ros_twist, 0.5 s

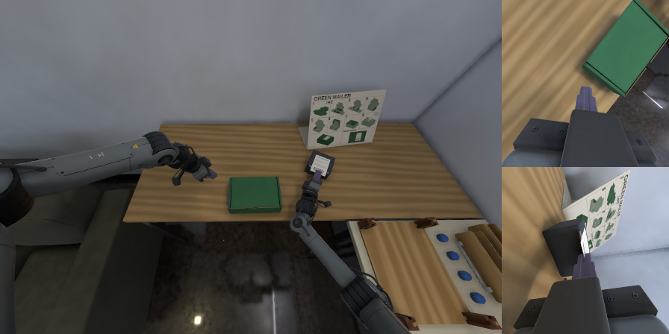R 653 -334 77, 88 -47 -7, 6 -3 100, 1. L 588 164 171, 17 -37 -91, -87 -48 3, 0. Base. Head 0 57. Camera 230 0 798, 54 0 -84, 0 -100 0

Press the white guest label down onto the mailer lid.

right_twist: {linear: {x: -0.010, y: 0.008, z: 0.050}, angular: {x: 0.00, y: 0.00, z: 0.00}}
right_gripper: {position: 0.000}
left_twist: {linear: {x: 0.000, y: 0.000, z: 0.000}, angular: {x: 0.00, y: 0.00, z: 0.00}}
left_gripper: {position: 0.000}
cmd_vel: {linear: {x: 0.000, y: 0.000}, angular: {z: 0.000}}
head: {pan: 0.00, tilt: 0.00}
